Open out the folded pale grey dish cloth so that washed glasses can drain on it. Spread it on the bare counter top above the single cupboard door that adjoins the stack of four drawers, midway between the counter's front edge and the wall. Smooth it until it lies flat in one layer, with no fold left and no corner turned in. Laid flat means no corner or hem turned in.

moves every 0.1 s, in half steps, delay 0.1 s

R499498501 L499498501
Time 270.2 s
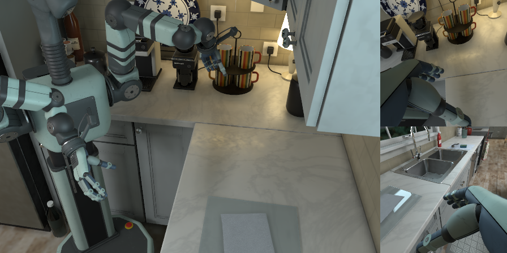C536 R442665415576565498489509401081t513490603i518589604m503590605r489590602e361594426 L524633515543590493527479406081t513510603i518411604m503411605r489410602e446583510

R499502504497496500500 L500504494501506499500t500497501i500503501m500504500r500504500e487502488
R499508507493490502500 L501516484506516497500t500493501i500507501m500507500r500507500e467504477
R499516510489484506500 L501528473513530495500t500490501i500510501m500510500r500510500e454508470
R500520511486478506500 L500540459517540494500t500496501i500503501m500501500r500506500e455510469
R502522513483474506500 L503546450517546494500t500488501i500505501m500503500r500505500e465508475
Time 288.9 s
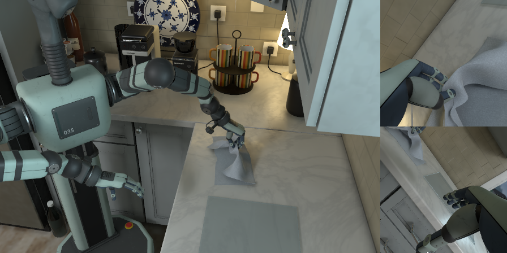C536 R448703438534594499594466498081t513490603i518589604m503590605r489590602e358635397 L543708503505600499401505511000t514467603i518451604m503461605r489462603e475616477

Rt549551488i503523486m500520495r499513495
Rt540571470i504527480m500531486r497520490
Rt505574460m500528483r497522486
Rt485552470i502510490m500515490r497515489
Ri501505495m500507494r498508493
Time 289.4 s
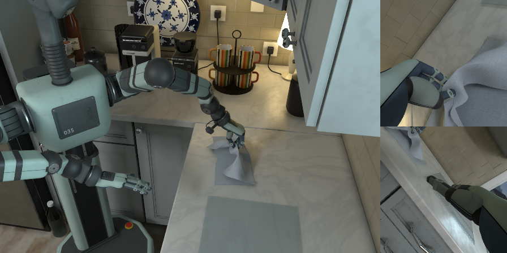C536 R448703438534594500594466498030t559578567i521616587m503625589r486615589e358635397 L543708503505600499401505511000t514467603i518451604m503461605r489462603e475616477

Rt490508496m501504496r499507493
Rt494503499i500501498
R509504514500498500500i500500499 L504496498500500497500
R522510532500494500500i501502497 L513494498
R541520553500492500500 L523492497498498496500
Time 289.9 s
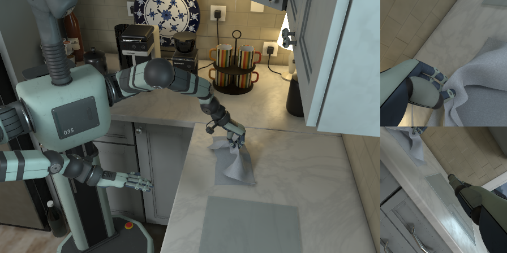C536 R449704440534594500594466499024t547587563i522618584m504629586r485622582e359636397 L543707502506600499401506511000t514467603i518451604m503461605r489462603e475616477

R557528571500490500500 L531490496500498494500
R565532583499488501500i500501499e610526529 L537490493500500492500
R566530584499486501500e601530535 L539490493500500492500
R565530583501486501500 L539490493500500492500
R562530583501488501500 L538492492498500493500
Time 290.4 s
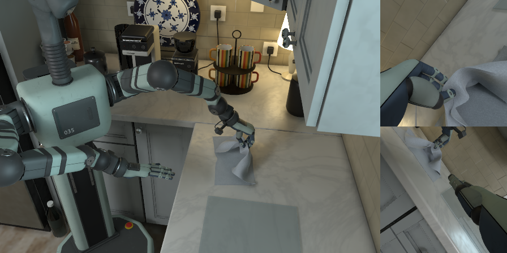C536 R465712459532595503594468510025t546587563i523620581m504629585r485622582e384640404 L553705501511599499401511510000t514467603i518451604m503461605r489462603e477618477

R562530583500488500500 L538498492498500490500m501504498e515524495
R565532583500488500500 L537504493498500490500
R567532577500488500500e568538562 L538510492498500490500
R567532572500486500500e558542561 L538512492500500492500
R574534553500490500500e550542561 L534512493500500492500
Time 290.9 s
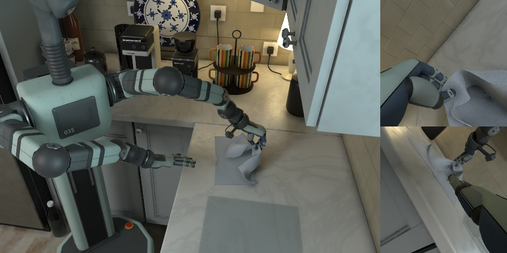C536 R484721480530595507593469520025t546587563i523620581m504629585r485622582e406649419 L565707499519598498402519510000t515467603i518451604m503461606r489462603e482623477

R583536529e541550558 L528512494500500492500
R572530511e527554545 L522510494498500493500
R548522501e514552529 L515506495
R524510498e503530511 L507500498500500497500
Re503516508
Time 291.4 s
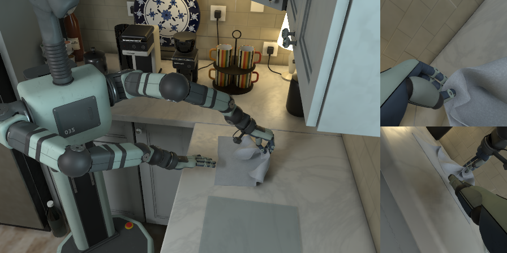C536 R502729486530595508592469523025t546587563i523620581m504629585r485622582e415661432 L572710497524597497403524510000t515467603i518451604m503461606r489462603e485628478

R499498499
hold
hold
hold
hold
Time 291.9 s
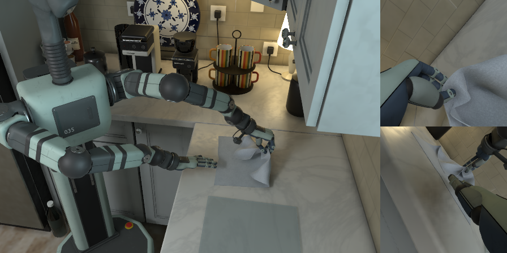C536 R502729486530595508592469523025t546587563i523620581m504629585r485622582e415663432 L572710497524597497404525510000t515467603i518451604m503461606r489462603e486629478

R494498500 L494496500
hold
R496498499
hold
hold
R500500500
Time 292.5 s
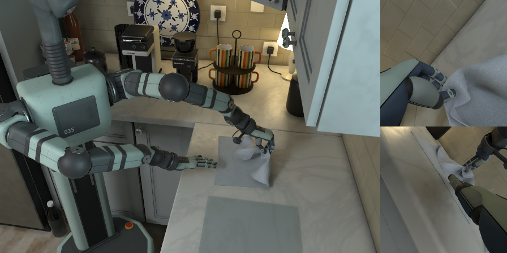C536 R502729486530595508592469523025t546587563i523620581m504629585r485622582e415663432 L572709497524597497404525510000t515467603i518451604m503461606r489462603e485628477

R507504498
R515510495
R521516492499500501500
R522516491
R518514492
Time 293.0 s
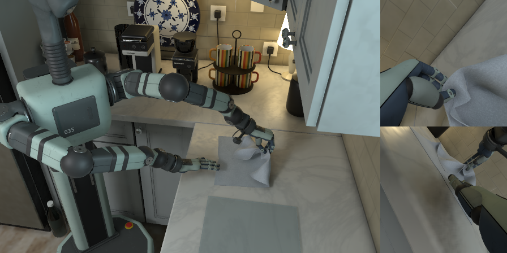C536 R506732485530595508592469524025t546587563i523620581m504629585r485622582e417665436 L572709497524597497404525510000t515467603i518451604m503461606r489462603e485628477

R514512494
R506508497
R499506499
R497504500
R497504500
